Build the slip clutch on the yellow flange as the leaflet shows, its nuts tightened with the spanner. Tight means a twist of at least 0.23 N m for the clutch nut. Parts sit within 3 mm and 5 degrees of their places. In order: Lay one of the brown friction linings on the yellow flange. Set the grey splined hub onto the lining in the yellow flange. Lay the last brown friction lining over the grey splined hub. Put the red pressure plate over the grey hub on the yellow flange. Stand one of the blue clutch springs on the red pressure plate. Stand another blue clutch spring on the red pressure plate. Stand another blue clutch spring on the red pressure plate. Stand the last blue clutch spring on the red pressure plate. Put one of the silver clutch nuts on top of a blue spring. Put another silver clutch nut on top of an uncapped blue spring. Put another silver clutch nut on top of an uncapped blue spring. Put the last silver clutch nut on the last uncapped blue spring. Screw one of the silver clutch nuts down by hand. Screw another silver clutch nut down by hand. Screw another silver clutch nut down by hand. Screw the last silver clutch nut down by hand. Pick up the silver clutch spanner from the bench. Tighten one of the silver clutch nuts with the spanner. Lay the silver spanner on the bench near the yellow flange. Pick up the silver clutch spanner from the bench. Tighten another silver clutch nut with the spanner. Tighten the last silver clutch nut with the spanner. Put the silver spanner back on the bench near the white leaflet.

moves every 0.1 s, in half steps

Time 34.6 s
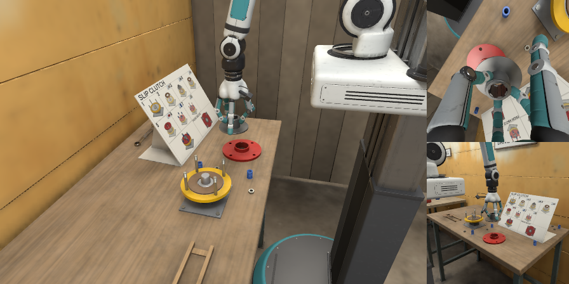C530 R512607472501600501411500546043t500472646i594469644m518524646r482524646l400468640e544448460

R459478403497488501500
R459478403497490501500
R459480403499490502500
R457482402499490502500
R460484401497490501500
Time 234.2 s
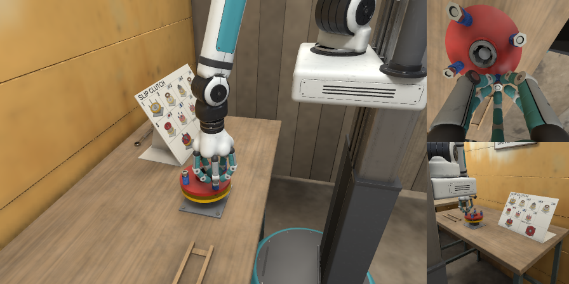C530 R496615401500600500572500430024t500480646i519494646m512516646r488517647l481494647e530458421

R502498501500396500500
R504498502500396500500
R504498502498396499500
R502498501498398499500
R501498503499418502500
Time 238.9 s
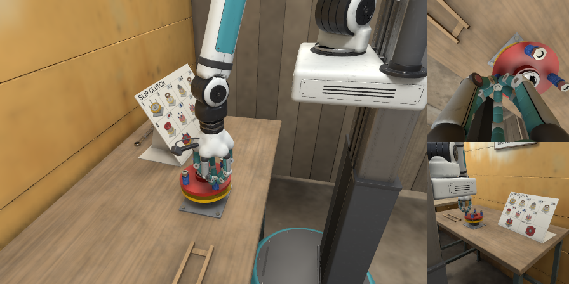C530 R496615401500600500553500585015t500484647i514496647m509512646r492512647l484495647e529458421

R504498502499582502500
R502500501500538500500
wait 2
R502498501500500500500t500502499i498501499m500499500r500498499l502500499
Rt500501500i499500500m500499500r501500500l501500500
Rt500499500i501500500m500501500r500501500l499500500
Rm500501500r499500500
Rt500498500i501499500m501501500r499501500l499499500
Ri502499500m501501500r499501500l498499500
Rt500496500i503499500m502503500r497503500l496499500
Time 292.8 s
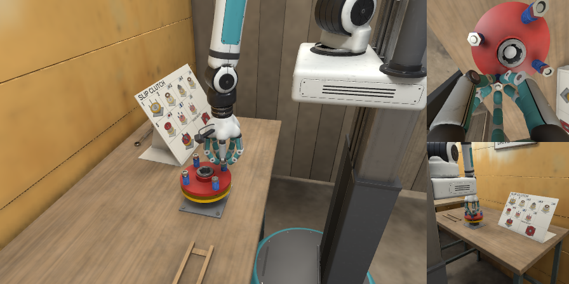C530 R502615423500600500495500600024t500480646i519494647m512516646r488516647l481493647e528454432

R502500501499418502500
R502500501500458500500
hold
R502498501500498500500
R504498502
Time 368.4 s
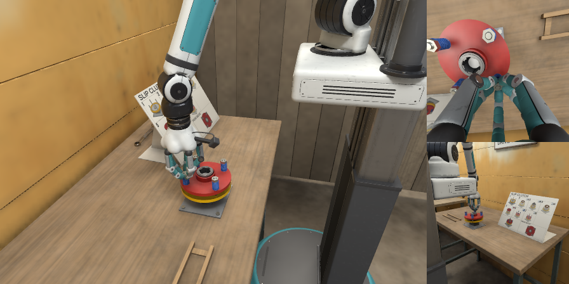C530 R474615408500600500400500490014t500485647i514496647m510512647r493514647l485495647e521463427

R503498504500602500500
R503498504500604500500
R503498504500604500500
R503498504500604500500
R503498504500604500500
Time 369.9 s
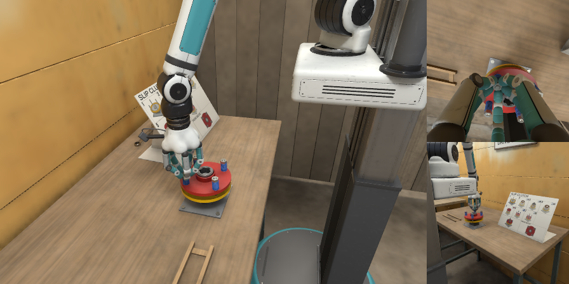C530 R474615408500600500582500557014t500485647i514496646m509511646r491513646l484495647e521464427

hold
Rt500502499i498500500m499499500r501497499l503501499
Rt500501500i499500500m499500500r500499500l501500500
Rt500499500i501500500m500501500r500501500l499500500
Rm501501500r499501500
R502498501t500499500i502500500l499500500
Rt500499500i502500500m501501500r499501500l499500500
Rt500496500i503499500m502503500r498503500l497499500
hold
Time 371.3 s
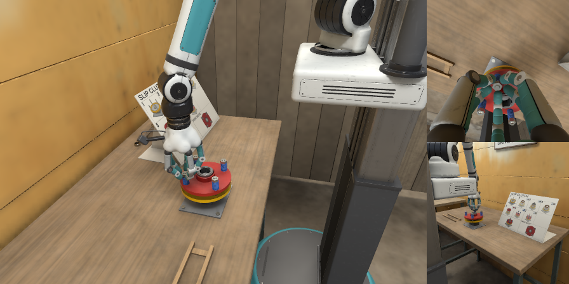C530 R474615408500600500562500579023t500480646i519494647m511516646r488516647l481494647e521463427

R502498501500398500500
R502498501500398500500
R502498501500396500500
R504498502500396500500
R504498502500396500500
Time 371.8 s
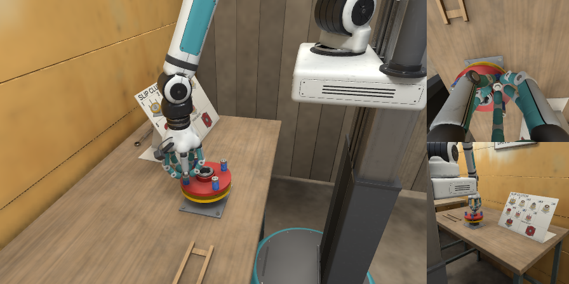C530 R474615408500600500469500595024t500480646i519494647m511516646r488516647l481493647e521464427

R502498501500396500500
R502498501498398499500
R502498501498398499500
R502498501500396500500
R504498502500396500500
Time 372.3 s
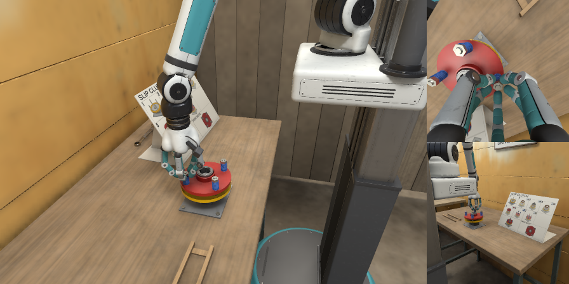C530 R474615408500600500404500528024t500480646i519494647m511516646r488516647l481493647e521464427

R504496502500396500500
R502496501500398500500
R502498501500398500500
R504500502500396500500
R504498502500396500500
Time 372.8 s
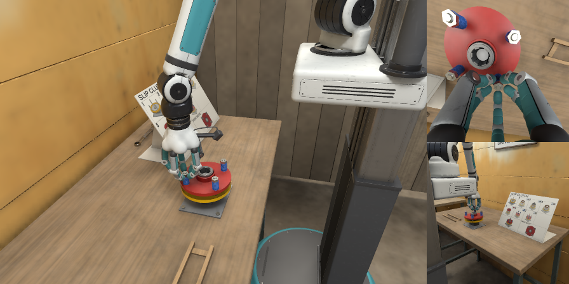C530 R474615408500600500423500436024t500480646i519494647m511516646r488516647l481493647e521464427

R502498501500396500500
R502498501500396500500
R502498501500396500500
R504498502500398500500
R504498502500398500500
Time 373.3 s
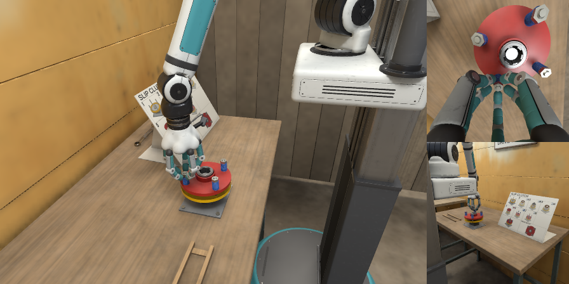C530 R474615408500600500510500400024t500480646i519494647m511516646r488516647l481493647e521464427

R502498501500396500500
R502496501500396500500
R504498502500396500500
R504498502498396499500
R502498501498398499500
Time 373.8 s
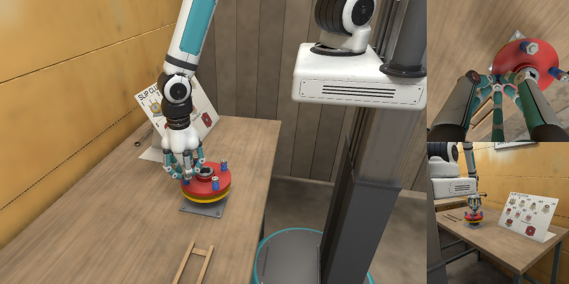C530 R474615408501600500588500453024t500480646i519494647m511516646r488516647l481493647e521464427

R502498501500398500500
R504498502499396502500
R504498502499420502500
R502496501500462500500
R502498501500490500500
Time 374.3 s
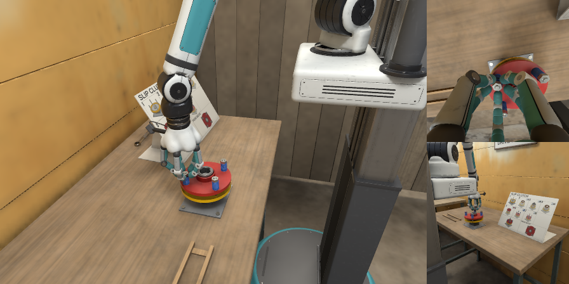C530 R474615408500600500599500516024t500480646i519494647m511516646r488516647l481493647e521463427

hold
hold
Rt500503500i497501500m498497500r502497500l504502500
Rt500505500i495501500m497496500r503496500l505502500
Rr503495500l505502500
Rt500505500i495501500m497496500r503495500l506502500
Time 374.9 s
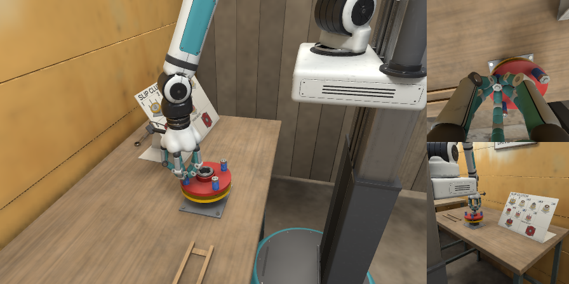C530 R474615408500600500599500516017t500484647i515495647m510513647r490514647l484495647e521463427

Rt500499500i495502500m500499500r501499499l501500499
Rt500502499i497501498m498497498r503496497l505501497
Rt500503498i496502497m497496497r504495496l506502496
Rl506502497
R502498501500524500500r503496498
R504496502500564500500l505502498
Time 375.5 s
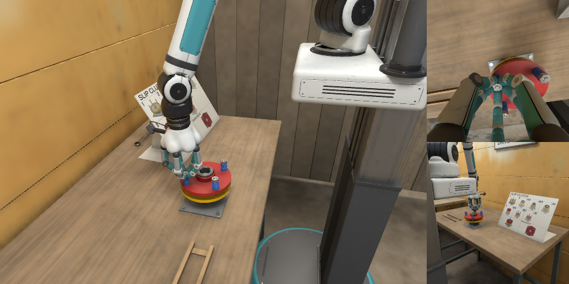C530 R474615408500600500600500509015t500485647i514495647m509513647r491513647l485495647e521464427

R504496502500594500500
R502498501500602500500
R502498501500604500500
R502498501500604500500
R502498501500604500500
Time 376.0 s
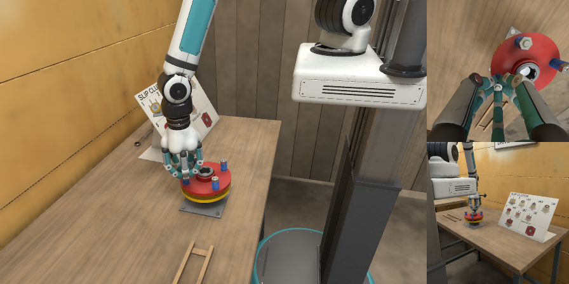C530 R474615408500600500567500426015t500485647i514495647m509513647r491513647l485496647e521464427

R502498501502602501500
R502498501502602501500
R502498501500604500500
R501498503500604500500m496497498l504500498
R501498503500604500500
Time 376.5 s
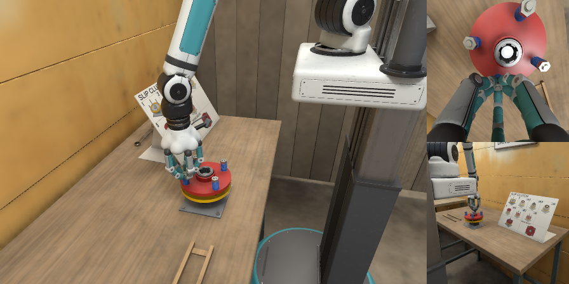C530 R474615408500600500476500403015t500485646i515495647m510513647r491513647l486496647e521464427

R502498501499604502500
R503498504499604502500
R503496504500604500500
R502498501500604500500
R502498501500602500500
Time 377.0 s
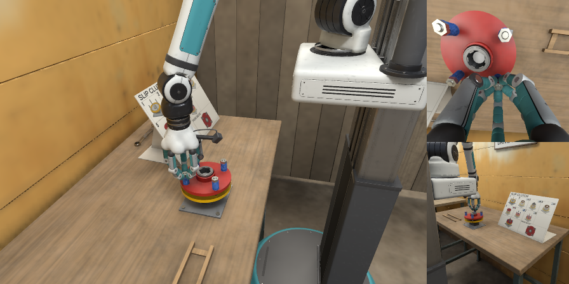C530 R474615408500600500406500466015t500485646i515495647m509513647r491512647l486495647e521464427

R502498501500602500500m498495498l503500499
R501498503500604500500
R503498504500604500500
R504498502500604500500
R504498502500604500500i494504497r501498499
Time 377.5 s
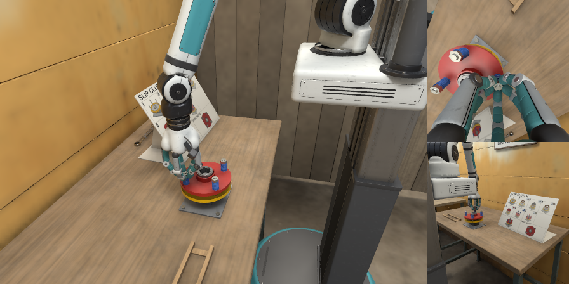C530 R474615408500600500419500558014t500484647i515494647m509513647r491512647l486495647e521464427

R502498501500604500500
R501498503502604501500
R503498504502602501500
R504498502499602502500
R503498504499604502500
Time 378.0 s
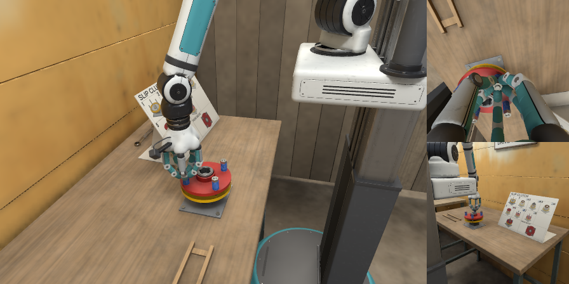C530 R474615408500600500503500600014t500484647i515494647m509512647r491512647l486495647e521464427

R503498504500604500500
R502498501500604500500m499495497r502499499l503501498
R502498501500604500500
R504498502500576500500
R503498504502534501500
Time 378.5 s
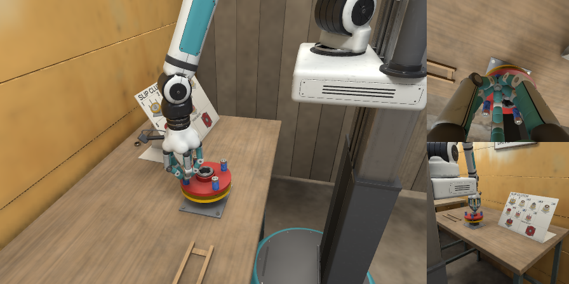C530 R474615408500600500580500560015t500484647i515495647m509512646r491512647l485495647e521464427

hold
R504498502500500500500
hold
Ri495503497m499496498
Rt500502499i498501498m500498499r501499499l502500499
Rt500499500i501500500m501500500r500501500l499500500
hold
Rt500499500m501501500r499501500
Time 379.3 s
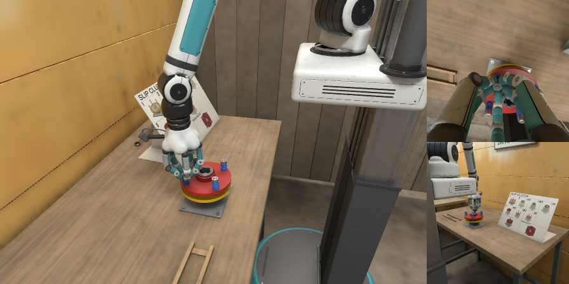C530 R474615408500600500582500557017t500483647i516494647m509513647r490513647l484494647e521464427

Rt500499500i501500500r499501500l499500500
R502498501t500498500i502499500m501502500r499502500l498499500
Rt500497500i503499500m502503500r498503500l496499500
Rm501502500l497499500
Rm501502500
hold
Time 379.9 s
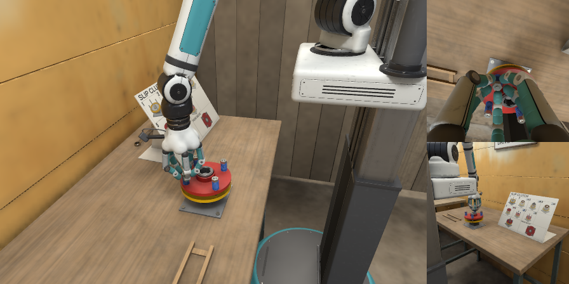C530 R474615408500600500582500557024t500479647i519493647m511516646r488516647l481493647e521464427

R502498501500474500500t500500499
R502498501500432500500l500500499
R504498502500404500500
R504496502500398500500
R502496501500398500500
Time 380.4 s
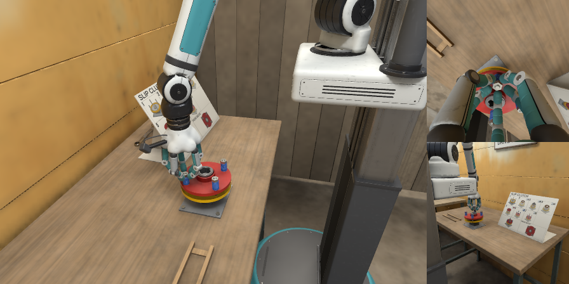C530 R474615408500600501524499597024t500480646i519493647m511516646r488516647l481493646e521464427

R502498501500396500500
R504498502498396499500
R504498502498398499500
R502498501499398502500
R502498501499396502500
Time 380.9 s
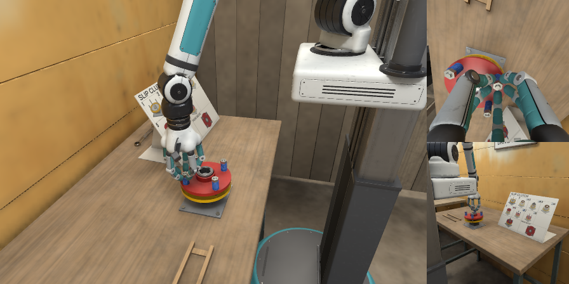C530 R474615408500600500433500574024t500480646i519493647m511516646r488516647l481493646e521464427

R502498501500398500500
R504498502500424500500
R504498502500466500500
R502498501500492500500
R502498501
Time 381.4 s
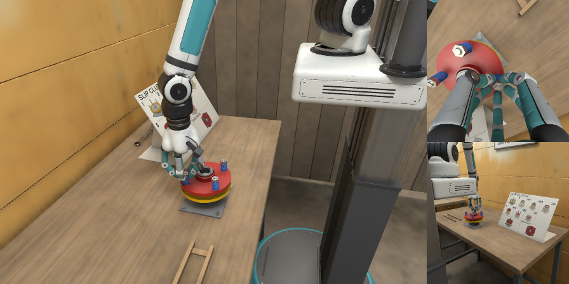C530 R474615408500600500408500538024t500480646i519493647m511516646r488516647l481493646e521464427

Ri499501499r501499499
Rt500503500i495502499m498497500r503496499l503501500
Rt500504500m498496500l504502500
Rm498496500r503496500
Rt500504500i501500500m497496500r503497500l504502500
Rt500504500i501500500m497496500r503497500l504501500
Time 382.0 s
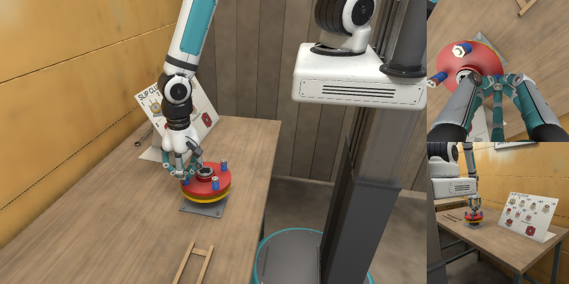C530 R474615408500600500408500538015t500484647i517494647m509513647r491512647l485495647e521464427

Rt500499500m500500499r500501500l504501500
Rt500499500m500500499
Rt500504498i494502497m496494496r503495497l505502497
Rt500509496i489504494m492489494r507490494l510503494
Rt500511495i485505492m490486492r509487492l513504492
R502498501500528500500l513504492
R502498501500570500500
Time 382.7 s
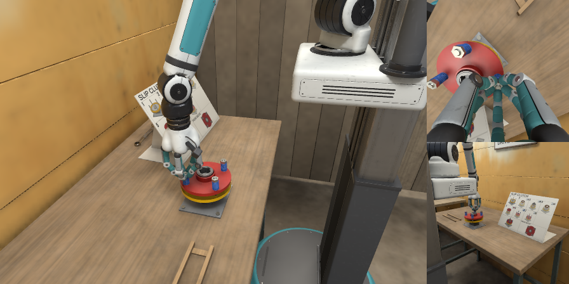C530 R474615408500600500411500546012t500485646i516494646m508512647r492510646l487496646e521464427

R502498501500594500500r508490493
R502498501500602500500
R502498501500602500500
R502498501500602500500
R502498501499604502500
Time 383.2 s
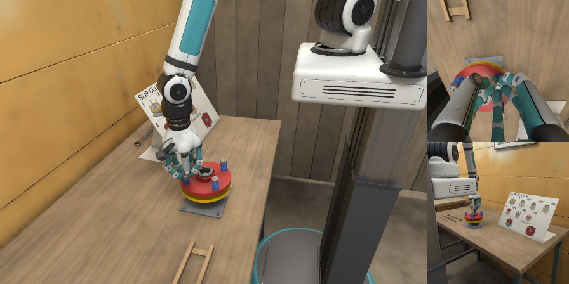C530 R475615408501600500484500599012t500485646i515494646m508512647r492510646l487496646e521464427

R502498501501604503500
R501498503500602500500
R501498503500602500500
R501498503500604500500i488506493r507489493l512502493
R501498503500578500500
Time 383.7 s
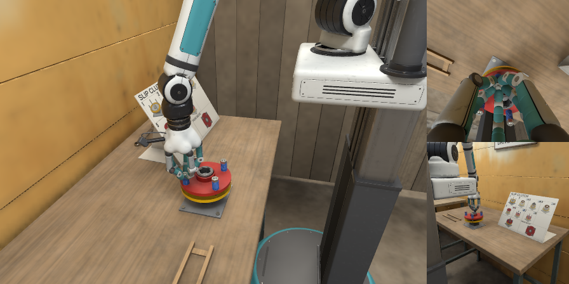C530 R475615408500600500572500569012t500484647i514494646m510510647r494512646l486499646e521464427

R501498503500534500500t500511494r504487493l514498493
Rt500509495i494505496m490494494r502488494l513494494
Rt500510494i493506495m489493493r503487493l515494493
Rm490492493r505488493l515496493
Rt500505497i496503498m495497497r502494497l507498497
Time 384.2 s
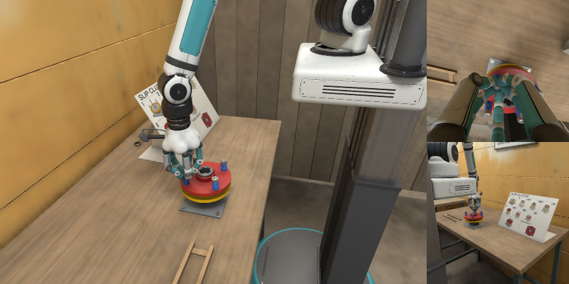C530 R475615408501600500582500557011t500484647i513495645m509509646r494512646l485499646e521464427

Rt500500501i500499500m501500500r501500500l500501500
Rt500499500r500501500
Ri501499500m500501500l499500500
Rt500499499m500501499r499500499
Rt500498500i502499500r499501500l499498500
Rt500495500i505498500m503505499r496504499l495497499
Ri507498500m504508500r493506500l494494499
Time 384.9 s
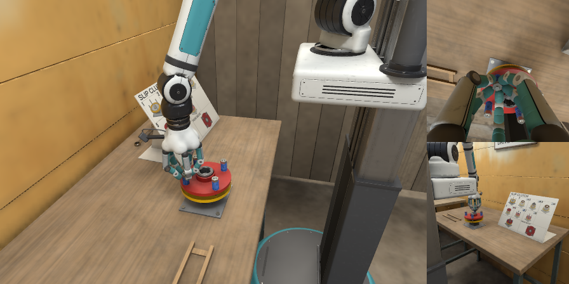C530 R474615408500600500582500558020t500480647i517493646m511512646r492515646l481498646e521464427

Ri505499501m503507501r494504500l495494500
Ri503500501l498496501
hold
Rm500501500
R502498501500502500500
hold
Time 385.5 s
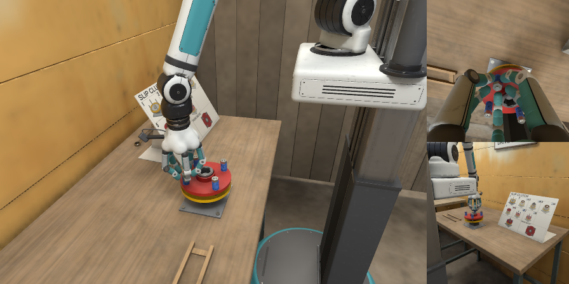C530 R474615408500600500582500557029t500478647i521493647m514518647r487519646l478493647e521464427

hold
R504490502
R504478502
R501470507
R495468518
